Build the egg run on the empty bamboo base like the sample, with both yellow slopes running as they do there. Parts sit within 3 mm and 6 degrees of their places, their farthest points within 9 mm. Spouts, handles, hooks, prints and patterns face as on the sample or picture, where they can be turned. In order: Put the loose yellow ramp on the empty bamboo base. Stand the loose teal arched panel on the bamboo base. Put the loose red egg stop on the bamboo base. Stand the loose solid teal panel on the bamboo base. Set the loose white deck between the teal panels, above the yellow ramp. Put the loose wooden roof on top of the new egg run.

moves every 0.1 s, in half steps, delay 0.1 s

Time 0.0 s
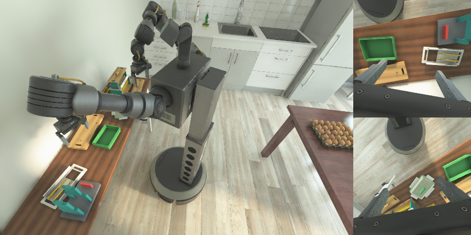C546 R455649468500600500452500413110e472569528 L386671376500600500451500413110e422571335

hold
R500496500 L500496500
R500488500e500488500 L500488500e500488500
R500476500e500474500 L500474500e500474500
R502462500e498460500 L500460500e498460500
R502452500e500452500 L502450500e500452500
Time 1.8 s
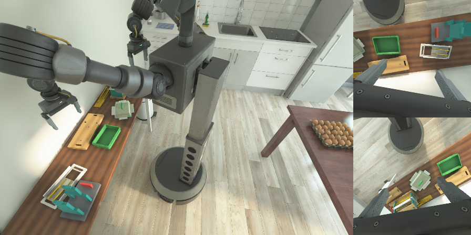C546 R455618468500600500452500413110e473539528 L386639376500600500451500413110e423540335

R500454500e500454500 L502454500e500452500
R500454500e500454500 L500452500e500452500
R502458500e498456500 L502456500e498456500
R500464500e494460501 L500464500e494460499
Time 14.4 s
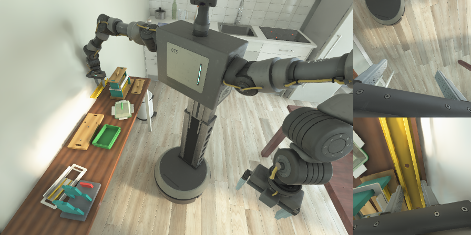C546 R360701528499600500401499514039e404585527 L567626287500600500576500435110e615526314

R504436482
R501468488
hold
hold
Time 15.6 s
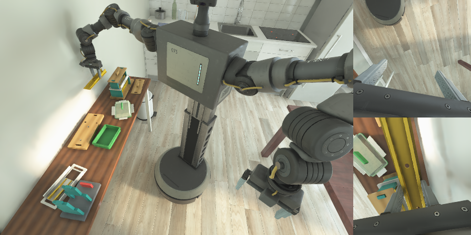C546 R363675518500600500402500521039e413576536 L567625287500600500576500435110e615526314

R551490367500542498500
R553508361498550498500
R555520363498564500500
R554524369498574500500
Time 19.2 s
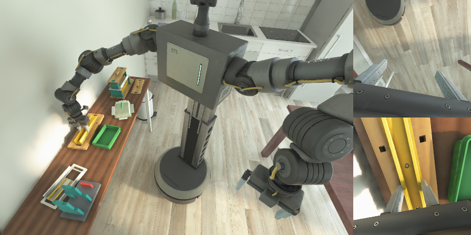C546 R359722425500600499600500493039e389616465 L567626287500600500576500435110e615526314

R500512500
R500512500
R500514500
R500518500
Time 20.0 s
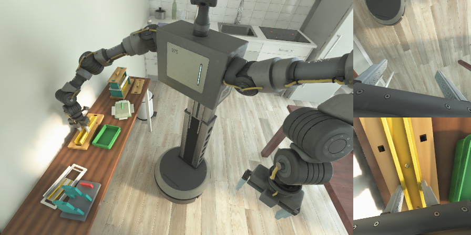C546 R358724425500600499600500493039e390618464 L567626287500600500576500435110e615526314

hold
hold
R500502500498500500523
hold
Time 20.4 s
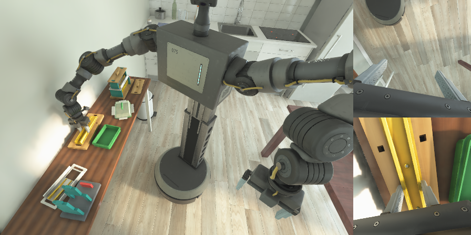C546 R359724425500600499600500493039e390618464 L568626287500600500576500435110e615526314

hold
R500500500500500500500
hold
hold
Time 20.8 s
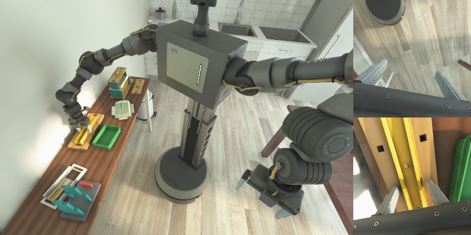C546 R359724425500600499600500493062e390618464 L567626287500600500576500435110e615526314

hold
hold
R500474502502500500500
R502446500502502498500
R516414498502510498500
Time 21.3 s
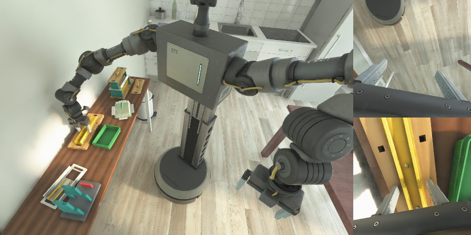C546 R359721425500600499600500493062e390617464 L567626287500600500576500435110e615526314

R535404494502518500514
R547418491500522500500
R547444491500520500500
R531474495500514498500
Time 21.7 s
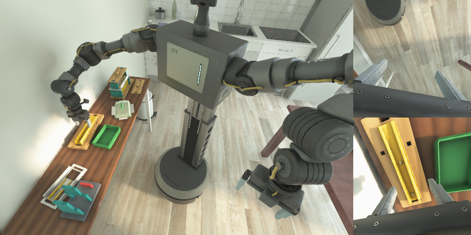C546 R365705424499600500598500482076e387609473 L567626287500600500576500435110e615526314

R514490498
R502500498
hold
hold
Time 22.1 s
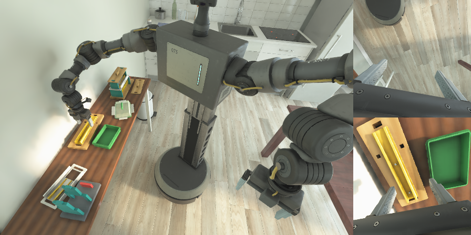C546 R368703423500600500597500478076e387608474 L567626287500600500576500435110e615526314

hold
hold
B502500504
B507500516
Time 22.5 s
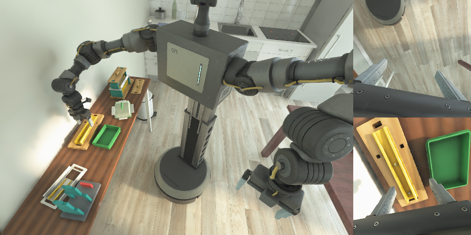C546 R368703423500600500598500478076e387608474 L567626287500600500576500435110e615526314

B514500533
R501500494 L500502496 B522501550
R501500490 L503504492 B528502562
B531502569
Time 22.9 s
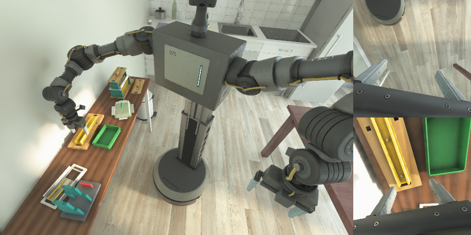C546 R366703401500600500599500488076e381608458 L579625287500600500582500443110e622526317

R501500494 L504502496 B532502571
B530502566
B528502562
B523501550
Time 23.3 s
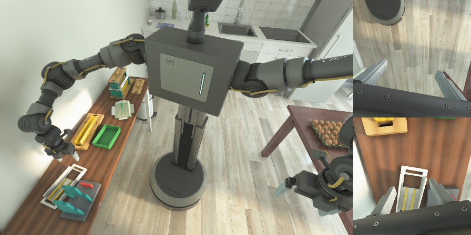C546 R369703356500600500600500508076e373608415 L601626286500600500592500460110e637526326

R500498504 L500500502 B516501534
L498500500 B507500517
R497498506
R497498510 L495494506
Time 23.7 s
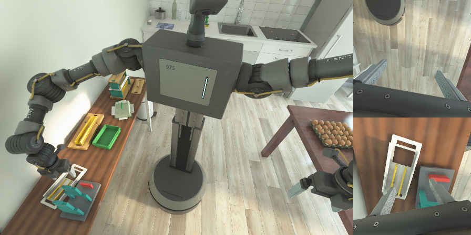C546 R374703337500600501599500517076e372608392 L610626287500600500595500468110e644526332

hold
hold
L500504496
hold
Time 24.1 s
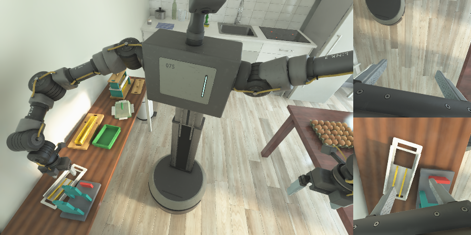C546 R373703339500600500599500516076e372608393 L609625288500600500595500468110e644526332

hold
hold
hold
hold
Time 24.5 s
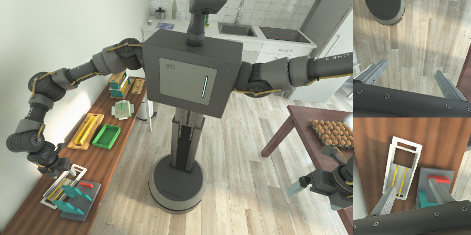C546 R373703339500600500599500516076e372608393 L610626288500600500595500468110e644526331

hold
R507480493500502500504
R514458485500506500500
R523422474500510500500e494458483
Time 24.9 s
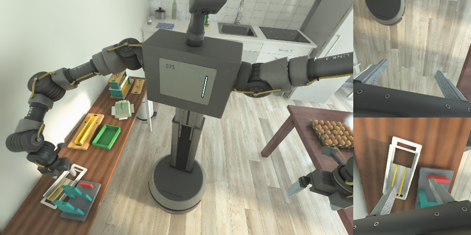C546 R374701338500600500599500516078e371607393 L610626288500600500595500468110e644526331

R534400463500516500500e493430467
R548390449500522500500e500412448
R561400434500528500500e511408431
R568440427502532500500e527432418
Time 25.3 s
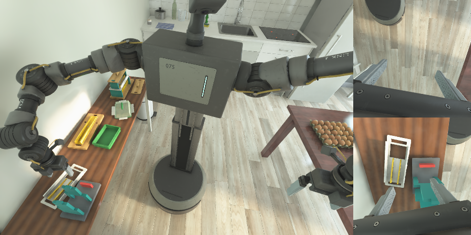C546 R381683330500600500600500504080e370596388 L609625288500600500595500468110e644526331

R566480429502532500500e537462415
R548518449502524500500e535496433
R525532473500512500500
R507532493
